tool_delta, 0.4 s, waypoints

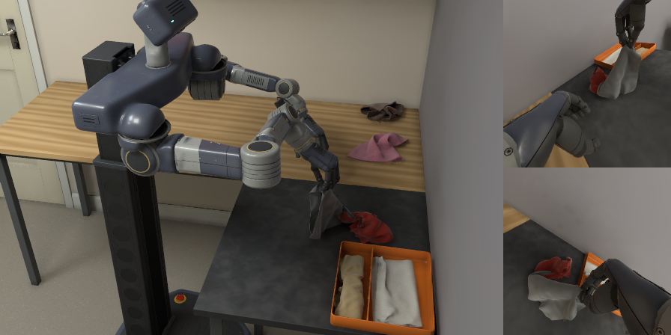R 200 932 1374, 5 100 -2, 94 -5 -33, 0, tips 16 40 123, 20 54 125, 4 54 124, -13 49 122, -28 51 109. L 172 990 1624, -13 95 -29, -86 4 51, 50, tips 15 -14 125, 21 -79 125, 4 -79 125, -13 -80 122, -28 -82 109. Base. Camera 1129, -1 54 84, 100 1 0

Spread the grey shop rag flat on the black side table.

R474510511500502503500t501515494i499490496m500496498r500500500l500501500 L510498506500497498501t500500500i500500500m500501500r501500500l500500500 B500500500
